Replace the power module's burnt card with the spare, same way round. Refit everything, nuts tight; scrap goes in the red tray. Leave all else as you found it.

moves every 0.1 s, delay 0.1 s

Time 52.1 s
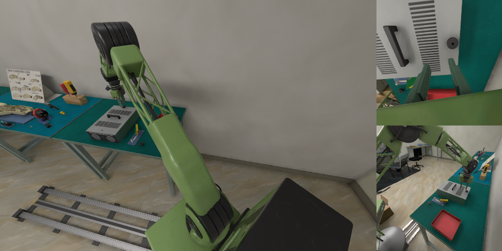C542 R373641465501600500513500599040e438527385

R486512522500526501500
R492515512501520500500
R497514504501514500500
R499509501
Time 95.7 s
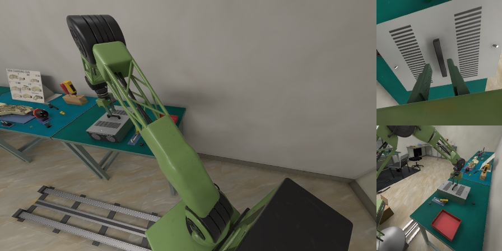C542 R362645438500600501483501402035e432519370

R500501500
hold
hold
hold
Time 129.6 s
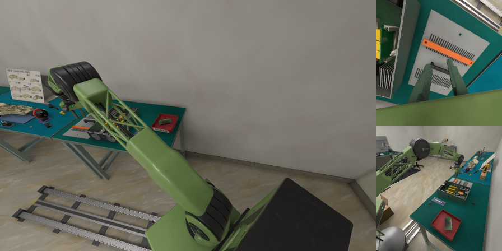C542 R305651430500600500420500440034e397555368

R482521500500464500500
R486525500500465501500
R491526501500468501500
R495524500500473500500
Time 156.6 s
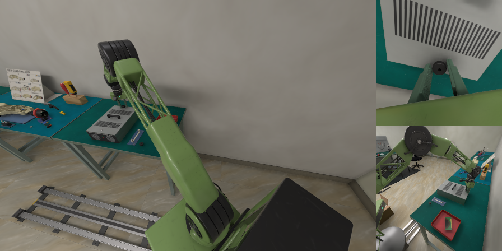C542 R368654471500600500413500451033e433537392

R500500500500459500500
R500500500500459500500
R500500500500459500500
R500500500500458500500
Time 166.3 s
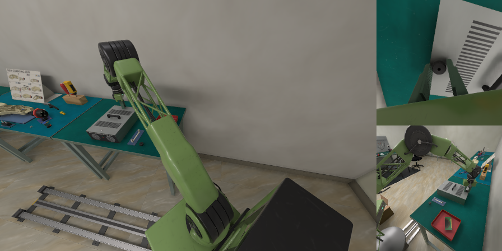C542 R368654472500600500536500407033e433538392

R500500500501459500500
R500500500501458500500
R500500500500458500500
R500500500500459500500
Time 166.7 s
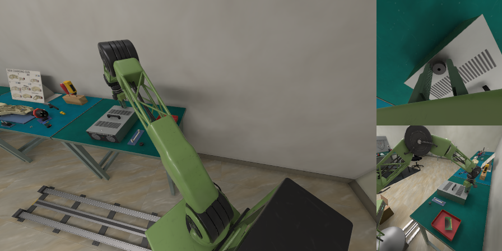C542 R368654472500600500588500452033e433537392

R500500500500459500500
R500499500500459500500
R500500500500460500490
R500500500500472500500
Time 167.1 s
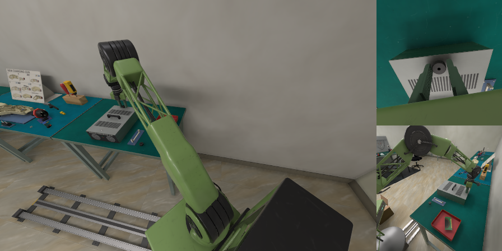C542 R368654472500600500600500503033e433537392

R500500500
R500500500500498500500
hold
R500500500500500500494
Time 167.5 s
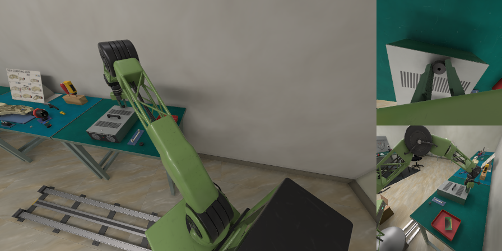C542 R368654471500600500596500528027e433538392

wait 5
R500501500
hold
hold
R500501500500518500500
R500501500500535500500
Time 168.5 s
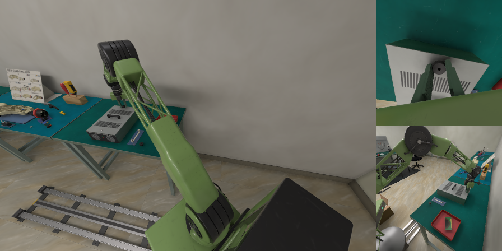C542 R368654471500600500597500525027e433538392

R500501500500541500500
R500501500500541500500
R500501500500542500500
R500501500500542500500
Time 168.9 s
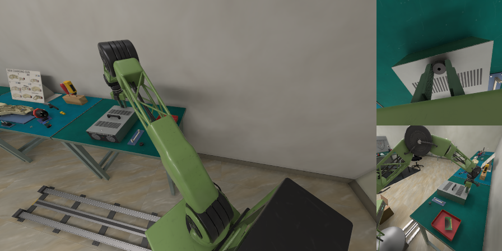C542 R368654471500600500594500466027e433538392

R501501500500541500500
R501501500500541500500
R501501500500542500500
R501501500500542500500
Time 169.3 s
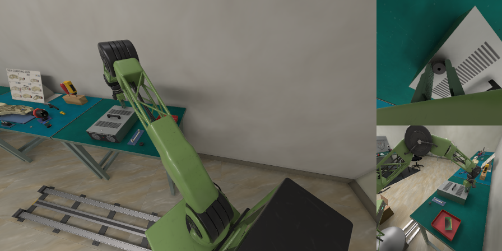C542 R368654472500600500556500417027e433538392

R501501500500541500500
R501501500500541500500
R501501500500542500500
R501501500500542500500
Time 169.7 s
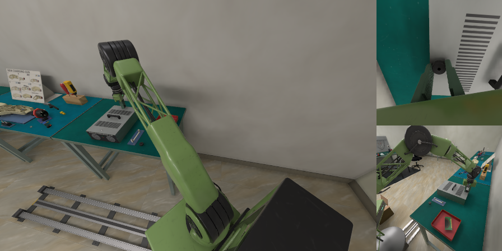C542 R368654472500600500498500400027e433538392

R501501500500541500500
R501501500500541500500
R501501500500542500500
R501501500500542500500
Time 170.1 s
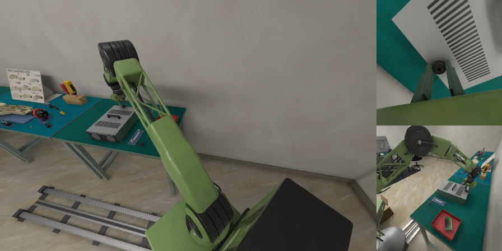C542 R368654472500600500447500415027e433538392

R501501499500541500500
R501501499500541500500
R501501499500542500500
R501501499500542500500
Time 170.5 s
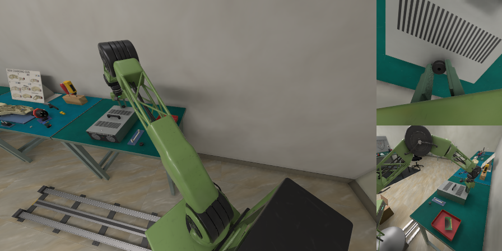C542 R368655472500600500407500462027e433538392

R501501499500541500500
R500501499500541501500
R500501499500541501500
R500501499500542500500
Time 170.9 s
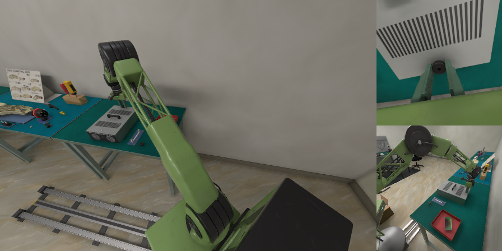C542 R368655472500600500403500523027e433538392

R500501499500542500500
R500501499500541501500
R500501500500541500500
R500501500500542500500
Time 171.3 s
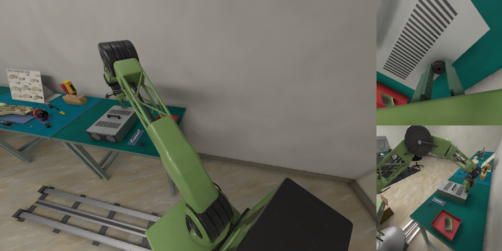C542 R368655472500600500434500576027e433538392

R500501500500542500500
R500501500500541500500
R500501500500541500500
R500501500500541500500
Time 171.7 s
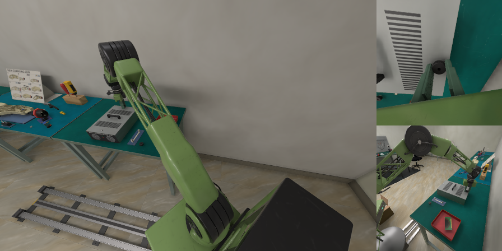C542 R368655472500600500498500600027e433538392

R500501500500540500510
R500501500500526500506
R500501500500510500500
hold
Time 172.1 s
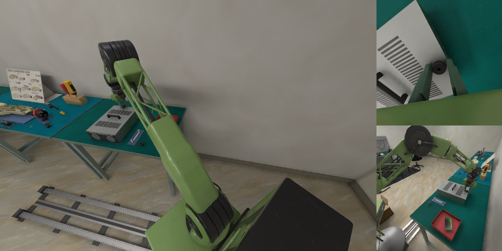C542 R369655472500600500542500591033e433538392

R499499500500498500500
R499499500500484500500
R500500500500468500500
R501501500500460500500
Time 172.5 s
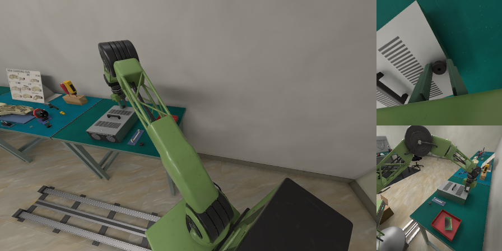C542 R368655472500600500529500596033e433538392

R500500500500459500500
R500500500500459500500
R500500500500458500500
R500500500500458500500
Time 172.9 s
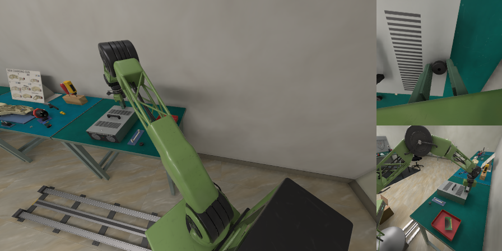C542 R368655472500600500476500597033e433538392

R500500500500459500500
R500500500500459500500
R500500500500459500500
R500500500500458500500
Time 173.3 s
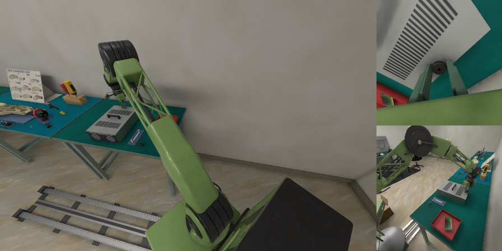C542 R368655472500600500419500558033e433538392

R500500500500458500500
R500500500500459500500
R500500500500459500500
R500500500500459500500
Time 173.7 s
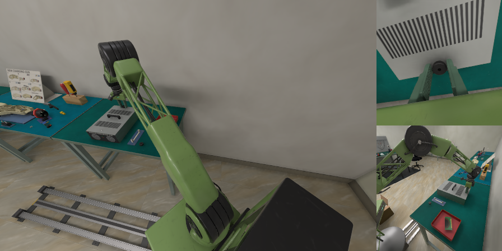C542 R368655472500600500400500508033e433538392

R500500500500458500500
R500500500500458500500
R500500500500459500500
R500500500500459500500
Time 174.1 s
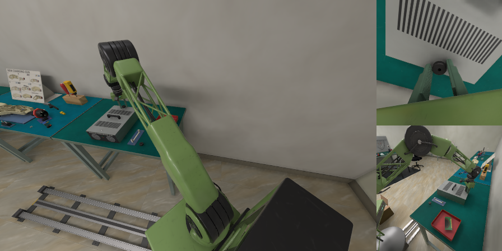C542 R368655472500600500414500448033e433538392

R500500500500459500500
R500500500500458500500
R500500500500458500500
R500500500500459500500
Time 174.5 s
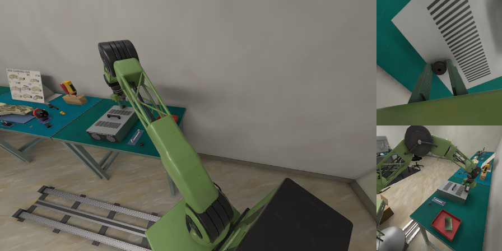C542 R368655472500600500468500405033e433538392

R500500500500459500500
R500500500500459500500
R500500500500458500500
R500500500500458500500
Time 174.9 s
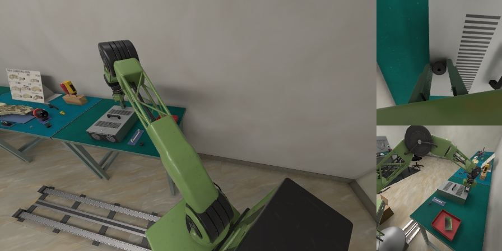C542 R368655472500600500521500402033e433538392

R500500500500459500500
R500500500500459500500
R500500500500459500500
R500500500500458500500
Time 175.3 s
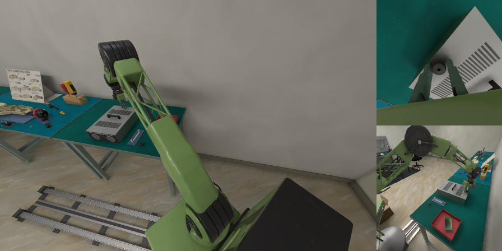C542 R368655472500600500574500433033e433538392

R500500500500458500500
R500500500500459500500
R500500500500459500500
R500500500500460500490
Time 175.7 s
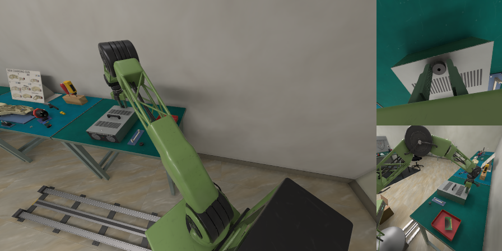C542 R368655472500600500599500488033e433538392

R500500500500472500500
hold
hold
hold
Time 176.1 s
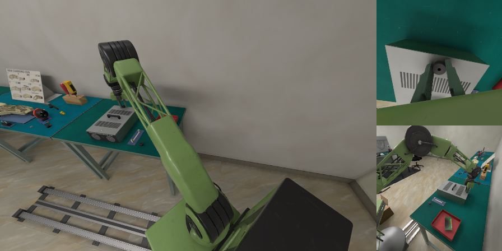C542 R368655472500600500596500528027e433538392

R500500500500500500494
hold
hold
R500500500500517500500
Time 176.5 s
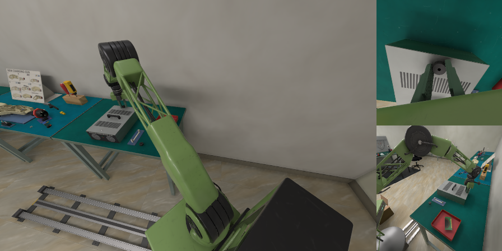C542 R368655472500600500596500528027e433538392

R500500500500535500500
R500500500500541500500
R500500500500541500500
R500500500500541500500
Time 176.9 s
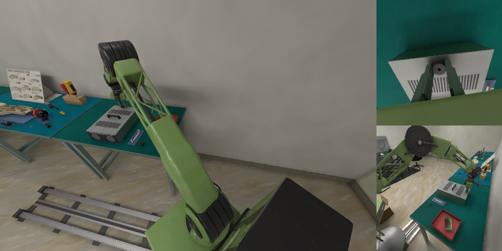C542 R368655472500600500599500488027e433538392

R500500500500542500500
R500500500500542500500
R500500500500541500500
R500500500500541500500
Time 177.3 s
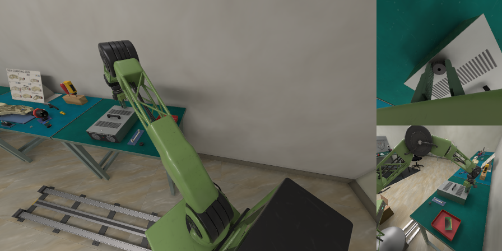C542 R368655472500600500568500427027e433538392

R500500500500542500500
R500500500500542500500
R501500500500541500500
R501500500500541500500
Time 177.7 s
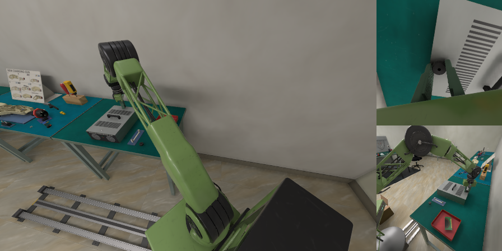C542 R368655472500600500513500401027e433538392

R500500500500542500500
R500500500500542500500
R500500500500541500500
R501500500500541500500
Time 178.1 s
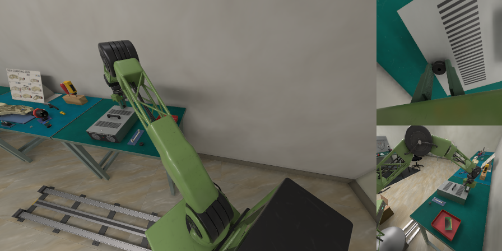C542 R368655472500600500453500412027e433538392

R501500500500541500500
R500500500500542500500
R500500500500542500500
R500500500500541500500
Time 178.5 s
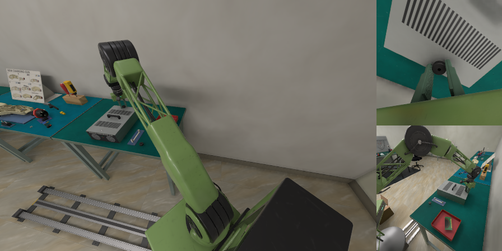C542 R368655472500600500414500449027e433538392

R500500500500541500500
R500500500500542500500
R500500500500542500500
R500500500500541500500
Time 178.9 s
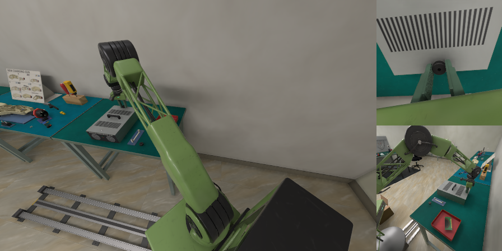C542 R368655472500600500401500516027e433538392

R500500500500541500500
R500500500500542500500
R500500500500542500500
R500500500500541500500
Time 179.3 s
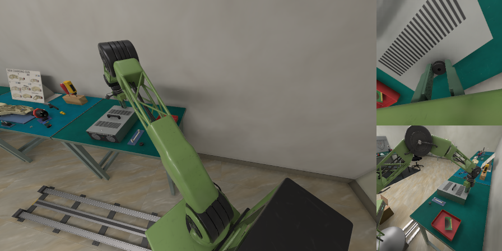C542 R368655472500600500424500565027e433538392

R500500500500541500500
R500500500500542501500
R500500500500542501500
R500500500500541500500
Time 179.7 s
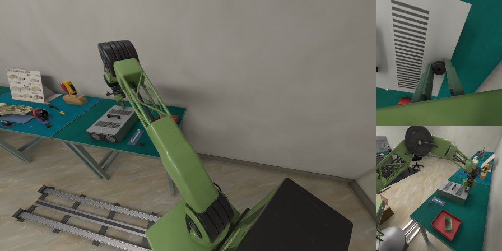C542 R368655472500600500483500599027e433538392

R500500500500541500500
R500500500500540500510
R500500500500526500506
R500500500500510500500
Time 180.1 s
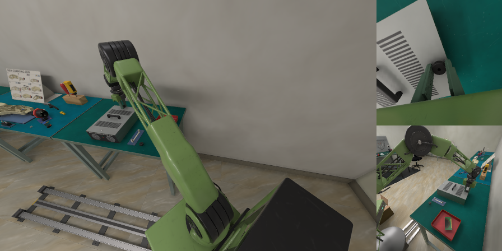C542 R368655472500600500540500592029e433538392

hold
R500500500500498500500
R500500500500484500500
R500500500500468500500
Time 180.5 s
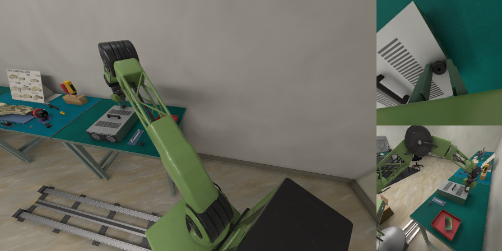C542 R368655472500600500543500590033e433538392

R500500500500460500500
R500500500500458500500
R500500500500458500500
R500500500500459500500
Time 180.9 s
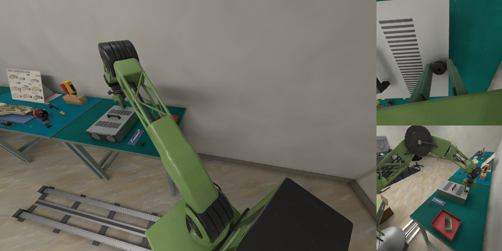C542 R368655472500600500483500598033e433538392

R500500500500459500500
R500500500500459500500
R500500500500459500500
R500500500500458500500
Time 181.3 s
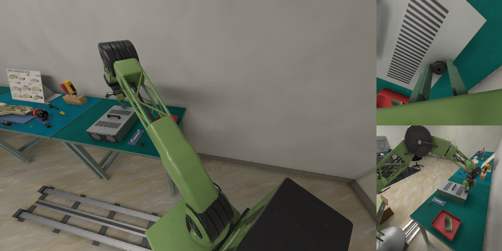C542 R368655472500600500435500576033e433538392

R500500500500458500500
R500500500500459500500
R500500500500459500500
R500500500500458500500
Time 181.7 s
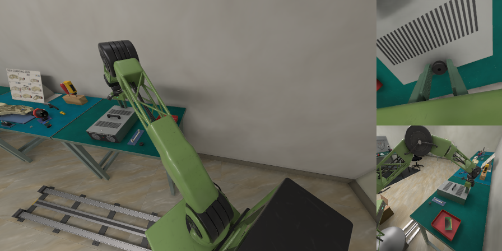C542 R368655472500600500401500516033e433538392

R500500500500458500500
R500500500500459500500
R500500500500459500500
R500500500500459500500
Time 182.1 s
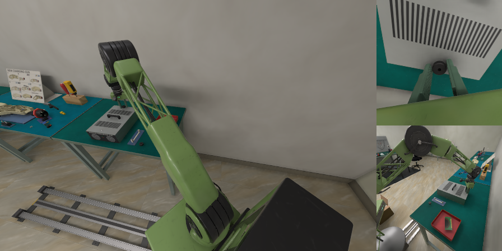C542 R368655472500600500410500455033e433538392

R500500500500459500500
R500500500500458500500
R500500500500458500500
R500500500500459500500
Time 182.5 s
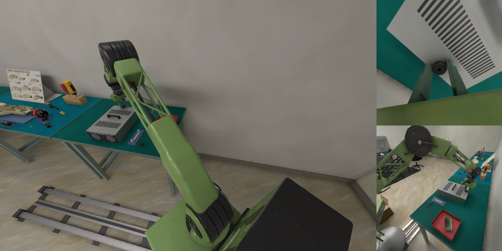C542 R368655472500600500453500412033e433538392

R500500500500459500500
R500500500500458500500
R500500500501458500500
R500500500501459500500
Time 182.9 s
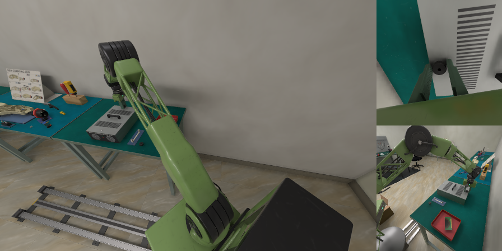C542 R368655472500600499506499400033e433538393

R500500500500459500500
R500500500500459500500
R500500500500459500500
R500499500500458500500
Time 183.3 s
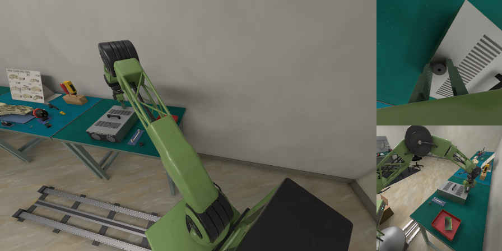C542 R368655472500600500568500427033e433538392

R500500500500458500500
R500500500500459500500
R500500500500459500500
R500501500500458500500
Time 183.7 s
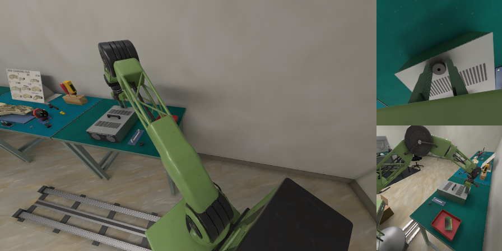C542 R368655472500600500598500480033e433538392

R500500500500459500483
R500500500500473500500
R500500500500489500500
hold
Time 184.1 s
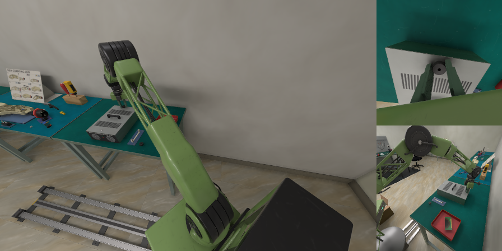C542 R368655472500600500596500528027e433538393

hold
hold
hold
hold
R500500500500517500500
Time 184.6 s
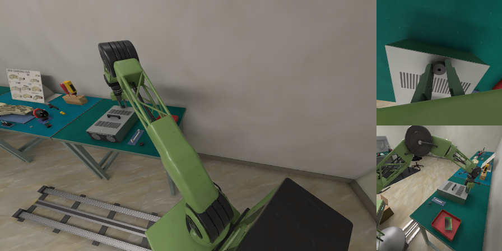C542 R368655472500600500596500528026e433538392

R500500500500535500500
R500500500500541500500
R500500500500541500500
R500500500500541500500
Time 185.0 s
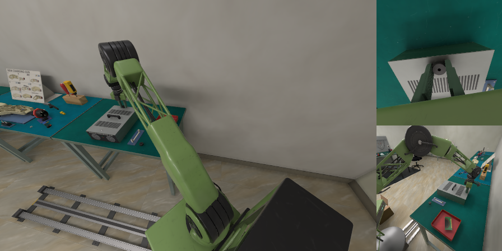C542 R368655472500600500598500481026e433538392

R500500500500541500500
R500500500500541500500
R500500500500542500500
R500500500500542500500
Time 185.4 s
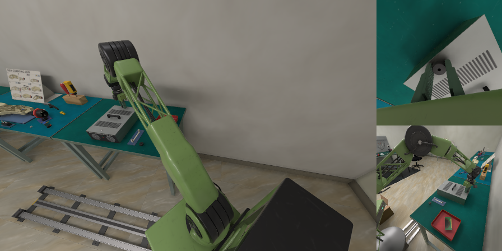C542 R368655472500600500569500428026e433538392

R500500500500541500500
R500500500500541500500
R500500500500541500500
R500500500500541500500
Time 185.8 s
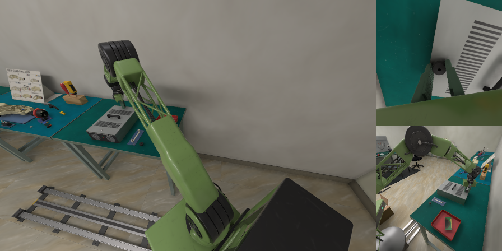C542 R368655472500600500514500401026e433538392

R500500500500541500500
R500500500500541500500
R500500500500542500500
R500500500500542500500
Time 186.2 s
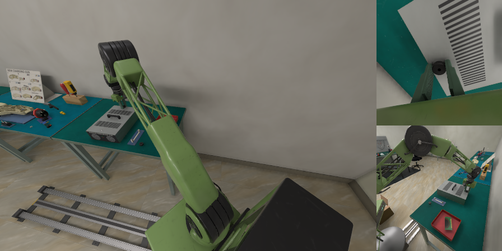C542 R368655472500600500454500411026e433538392

R500500500500541500500
R500500500500541500500
R500500500500541500500
R500500500500541500500
